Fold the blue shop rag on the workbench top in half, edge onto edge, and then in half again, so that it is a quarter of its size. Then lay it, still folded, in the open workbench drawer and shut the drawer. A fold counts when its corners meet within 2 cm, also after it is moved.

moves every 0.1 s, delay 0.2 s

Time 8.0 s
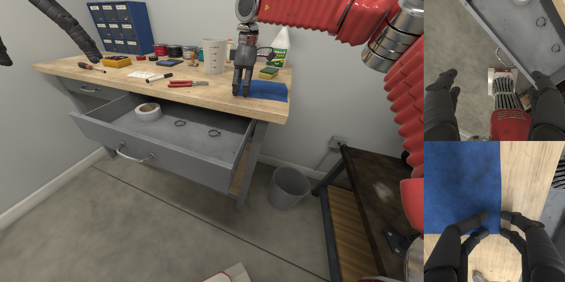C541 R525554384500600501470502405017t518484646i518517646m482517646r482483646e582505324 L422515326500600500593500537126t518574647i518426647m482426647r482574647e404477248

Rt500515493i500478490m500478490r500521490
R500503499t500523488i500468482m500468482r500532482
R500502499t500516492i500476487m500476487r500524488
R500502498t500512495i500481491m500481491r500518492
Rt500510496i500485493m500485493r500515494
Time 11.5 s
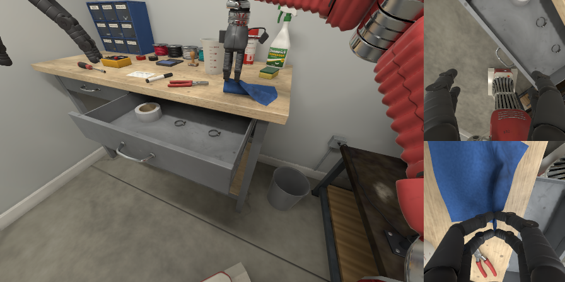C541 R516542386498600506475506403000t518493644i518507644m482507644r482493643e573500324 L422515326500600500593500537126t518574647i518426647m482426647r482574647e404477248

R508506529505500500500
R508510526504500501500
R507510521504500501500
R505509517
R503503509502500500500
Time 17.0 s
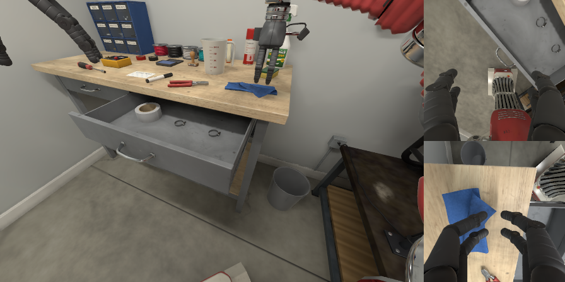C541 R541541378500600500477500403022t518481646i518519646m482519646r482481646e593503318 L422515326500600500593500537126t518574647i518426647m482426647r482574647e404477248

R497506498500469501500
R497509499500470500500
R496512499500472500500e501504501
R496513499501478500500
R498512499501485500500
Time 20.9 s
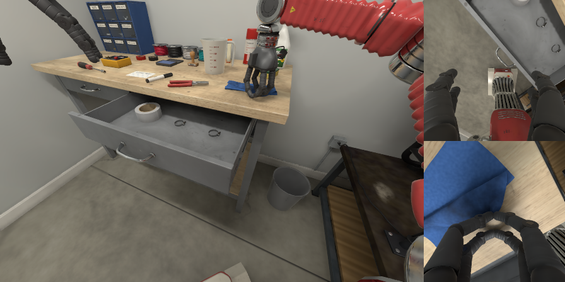C541 R538555378499600501547501412000t518492643i518506643m482505642r482495642e596510320 L422515325500600500593500537126t518574647i518426647m482426647r482574647e404477248

R501504499499500500500t500504499i500492498m500493498r500507498
Rt500512495i500482491m500483492r500518491
Rt500521488i500470480m500471481r500530480
R501503499t500524486i500467477m500468477r500532477
R501503499r500532477
hold
Rm500468478
Rr500532477
hold
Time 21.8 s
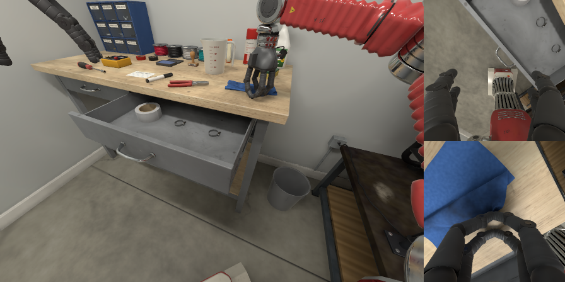C541 R538555378499600501547501412000t519495643i518503643m482505643r482495643e596510321 L422515325500600500593500537126t518574647i518426647m482426647r482574647e404477248

R501499501499504500500
R502493503499510500500
R503488505500514500500
R502484505500515500500
R502487503500511500500
R501494501500505500500t500495503i500506504m500505503r500495503
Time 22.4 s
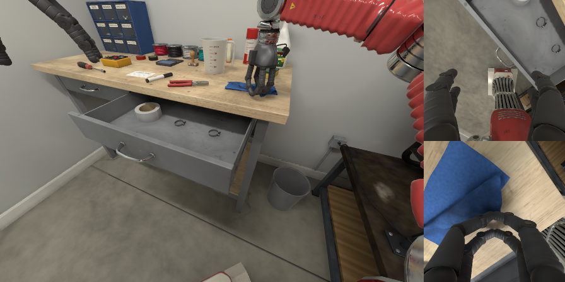C541 R538553379500600500536500407000t518494644i518503643m482505643r482495643e595509320 L422515325500600500593500537126t518574647i518426647m482426647r482574647e404477248

Rt500498503i500502504m500501503r500499503
Rt500500503
Rt500498501i500504501m500503501r500497501
R501498499500498500500t500496500i500506500m500505500r500495500
R502498498500495500500t500501499i500501500m500501500r500499500
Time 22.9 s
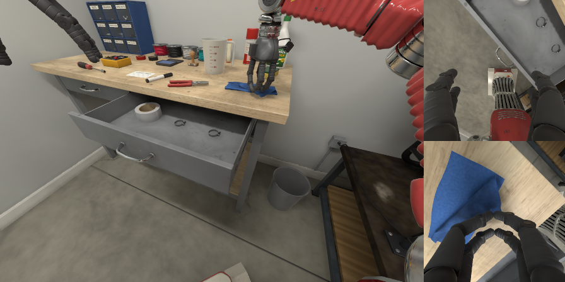C541 R539550380500600500526500403000t518492647i518506647m482507646r482493647e593507321 L422515325500600500593500537126t518574647i518426647m482426647r482574647e404477248

R503499497500493500500t500499500i500503500m500502500r500498500
R503499497500492500500i500501500
R503499498500492500500t500495500i500505500m500505500r500495500
R503499498500492500500t500498500i500501500m500501500r500499500
R503499497500493500500t500497500i500503500m500503500r500497500
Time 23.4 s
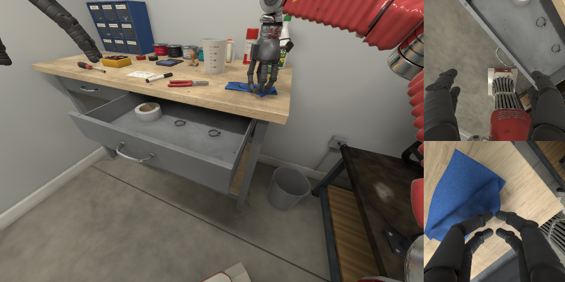C541 R540550380500600500535500406005t518490647i518510647m482510646r482490647e594508320 L422515325500600500593500537126t518574647i518426647m482426647r482574647e404477248

R503499497500493500500t500495500i500505500m500505500r500495500
R502498498501495500500t500494500i500506500m500506500r500494500
Ri500505500m500505500r500495500
hold
hold
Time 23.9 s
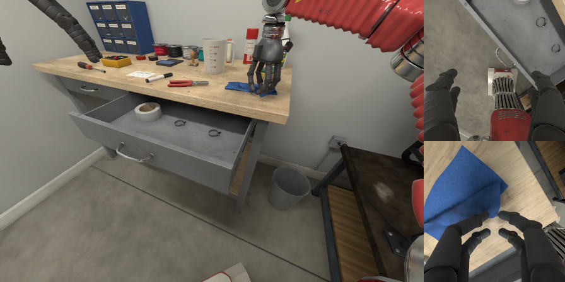C541 R541550379500600500547500412017t518483647i518516647m482516646r482484647e596509320 L422515325500600500593500537126t518574647i518426647m482426647r482574647e404477248

hold
R500502500
R500507500
R500510500
R500509500
R500507499
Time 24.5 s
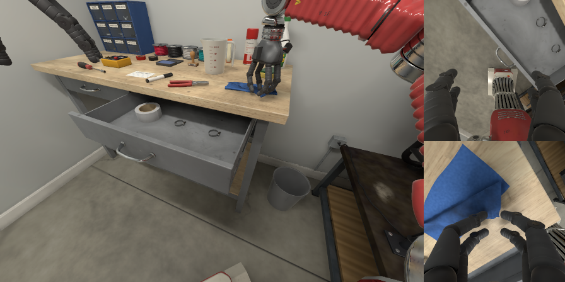C541 R541551379500600501547501412022t518481647i518519647m482519646r482481647e596509320 L422515325500600500593500537126t518574647i518426647m482426647r482574647e404477248

R500505499
R501505499
hold
R501504499
hold
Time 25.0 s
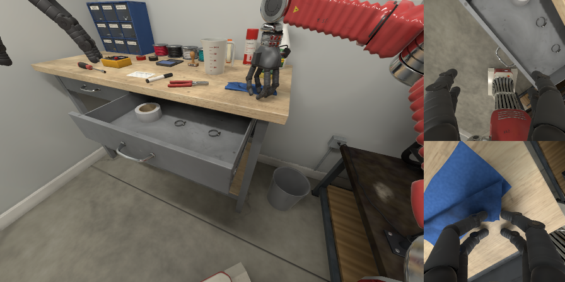C541 R541554380500600502547502412022t519481646i518519646m482519646r482481647e597511320 L422515326500600500593500537126t518574647i518426647m482426647r482574647e404477248

hold
Rm500501501
R501503499
Rt500501500i500498500m500499500r500502500
Rt500504500i500496500m500496500r500505500
R501503499500500500500i500495500
Rm500496500
Rt500506498i500490497m500490497r500510496
R501504500499500500500t500516493i500476488m500476489r500525488
Rt500525487i500465478m500465479r500535478
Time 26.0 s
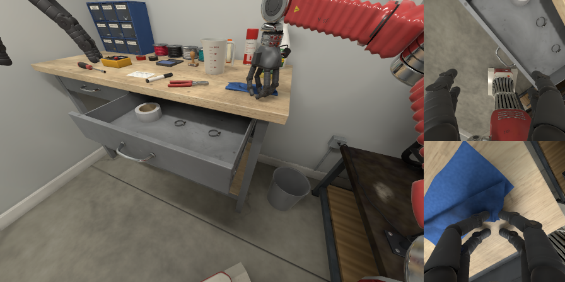C541 R541554379500600502547502412011t519486646i518513646m482514646r482487646e597511320 L422515325500600500593500537126t518574647i518426647m482426647r482574647e404477248

Rt500523487i500468478m500468479r500532479
R501502499
R501503499
hold
R501503499
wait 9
R502498501499506500500
R502493503499513500500
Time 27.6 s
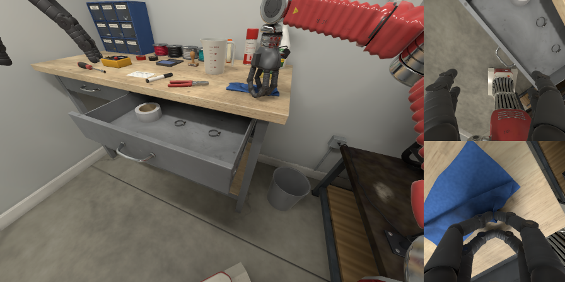C541 R541555380500600502547502412000t519492643i518507643m482506643r482496642e597511320 L422515325500600500593500537126t518574647i518426647m482426647r482574647e404477248

R502488504499515501500
R502485504499515501500
R502485504500514500500
R502487504500513500500
R501492501500507500500
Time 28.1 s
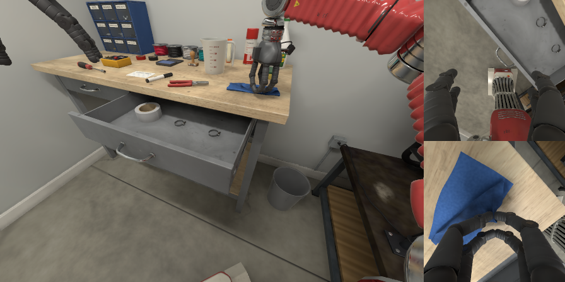C541 R542551381499600500528501404000t519492643i518507643m482506643r482496642e595509321 L422515325500600500593500537126t518574647i518426647m482426647r482574647e404477248

R500496499500502500500
hold
hold
R502496504500510500500
R504494507500521500500
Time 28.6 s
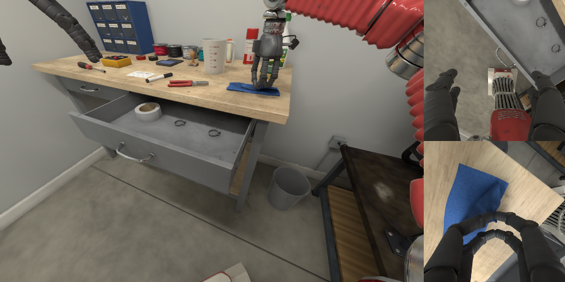C541 R542548382499600500516500401000t519492643i518507643m482506643r482496642e593508321 L422515325500600500593500537126t518574647i518426647m482426647r482574647e404477248

R505492509500526500500
R505492509500527500500
R505492509500527500500
R506492509500528500500e491493501
R507494509500528500500
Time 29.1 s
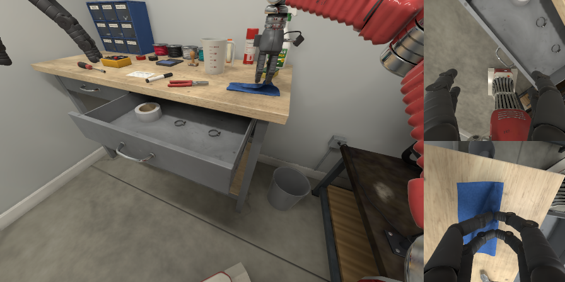C541 R544544387499600500470500405000t518492643i518507643m482506643r482496642e590506322 L422515325500600500593500537126t518574647i518426647m482426647r482574647e404477248

R507495509501527500500
R508497509500527500500
R509498509500528500500
R509500508500527499500
R510502508500527499500
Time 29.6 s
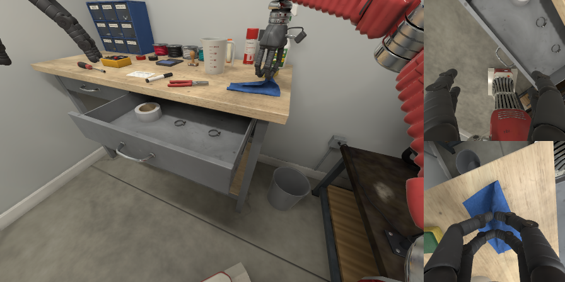C541 R548543392499600500429499429000t518492643i518506643m482506643r482496642e586504322 L422515325500600500593500537126t518574647i518426647m482426647r482574647e404477248

R511503508500527500500
R511503508501527500500
R512504508501528500500
R512505508500527500500
R512508509500527500500
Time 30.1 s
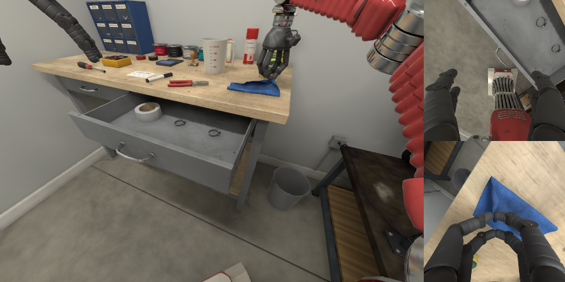C541 R553545397500600500403500474000t518492643i518506643m482506643r482496642e584505323 L422515325500600500593500537126t518574647i518426647m482426647r482574647e404477248

R511509510500527500500
R511509509500522500500
R510510508501518500500
R506506504501510500500
hold
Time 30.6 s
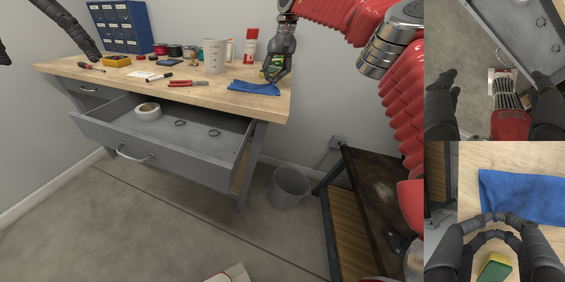C541 R560551403500600500403500524000t518492643i518506643m482506643r482496642e582509326 L422515325500600500593500537126t518574647i518426647m482426647r482574647e404477248

R500498499500500500500
hold
hold
hold
hold
R501495501
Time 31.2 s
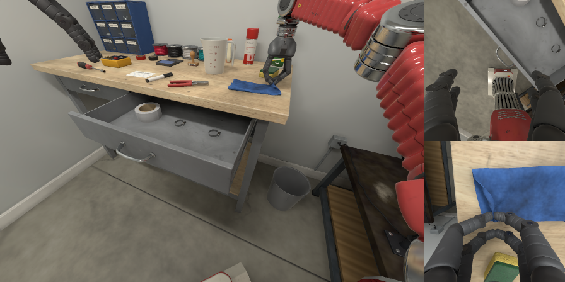C541 R560551404500600500404500527000t518492643i518506643m482506643r482496642e582509326 L422515325500600500593500537126t518574647i518426647m482426647r482574647e404477248

R502492502i500469479m500470480r500529480
R501494501t500513493i500479488m500480489r500519489
Rt500496500i500502499m500502500r500496500
Rt500483503i500519503m500519503r500479504
Rt501481504i500523504m500521504r500478504
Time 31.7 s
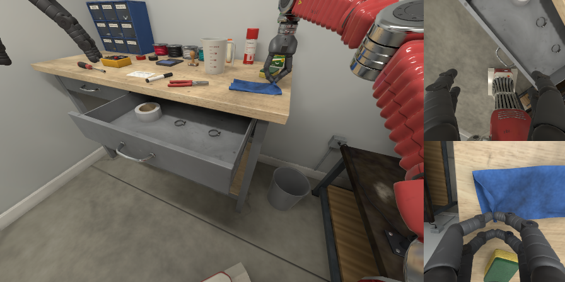C541 R561550405500600500404500527000t518491643i518506643m482506643r482495643e580509326 L422515325500600500593500537126t518574647i518426647m482426647r482574647e404477248

Rt500485503m500517503
Rt500494500i500509501r500491501
Rt500499500i500502500m500503500
hold
hold
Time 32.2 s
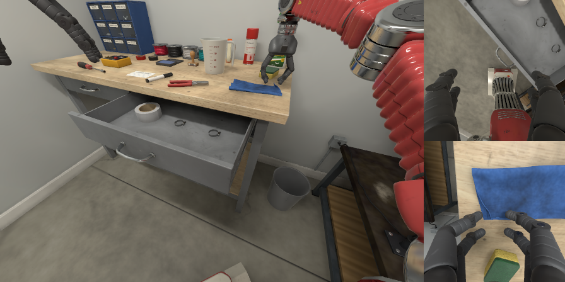C541 R561550405500600500404500527039t518472647i518528647m482527647r482473647e580509326 L422515325500600500593500537126t518574647i518426647m482426647r482574647e404477248

R501497499
R500488497
R497478494
R493475486
R490478479e514484489
R490482478
